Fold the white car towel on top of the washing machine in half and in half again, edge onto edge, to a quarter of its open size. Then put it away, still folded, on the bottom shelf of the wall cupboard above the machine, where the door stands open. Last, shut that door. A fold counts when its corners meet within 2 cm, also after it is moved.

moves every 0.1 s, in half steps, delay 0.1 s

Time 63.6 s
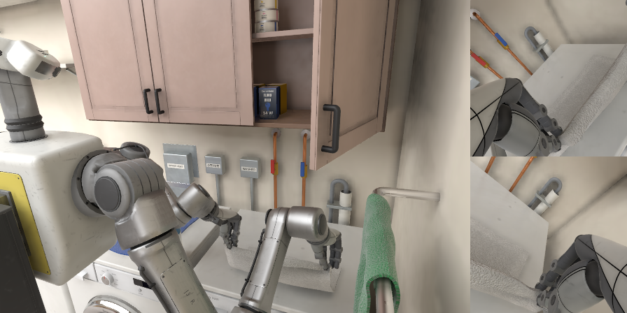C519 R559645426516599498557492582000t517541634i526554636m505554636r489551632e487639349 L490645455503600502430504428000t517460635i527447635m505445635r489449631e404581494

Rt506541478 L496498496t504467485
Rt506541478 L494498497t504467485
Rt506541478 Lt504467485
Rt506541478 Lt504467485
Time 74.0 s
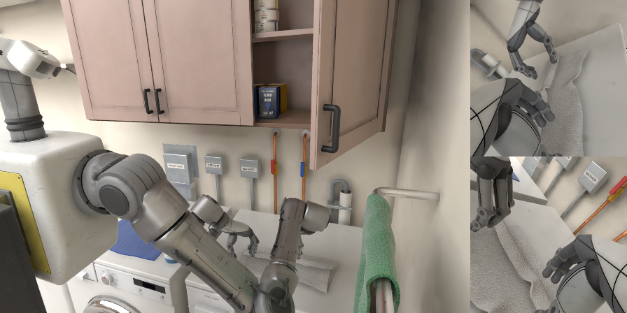C519 R545668472499600505479495598047t513519634i525583636m506583635r489583631e508630372 L498669472504600501404504472048t513481634i525417635m506417635r489417631e393594497

R526502457500540500500 L494500499502464500500
R526502457502540498500e464524479 L494500499502464500500e516520474
R526502455500540498500 L494500499502464500500
R526502457500540498500 L494498499502464498500
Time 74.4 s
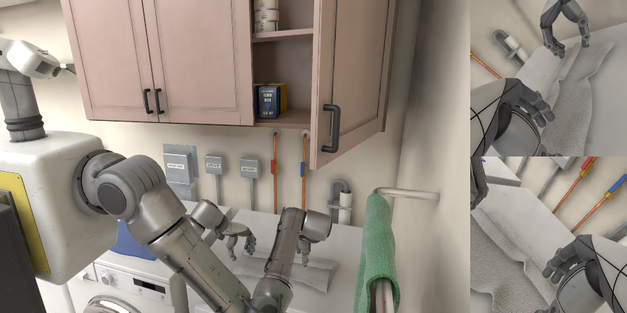C519 R551668463500600506507494600047t513519634i525583636m506583635r489583631e502634365 L498669472504600503415505448048t513481634i525417635m506417635r489417631e394600493

R526500457500540500500 L494500499502464498500e517516470
R526502457500540500500 L494500499500462500500e525504471
R526502457500540498500 L494500501500464500500
R524502461500536498500 L496498498502466500500e528494475
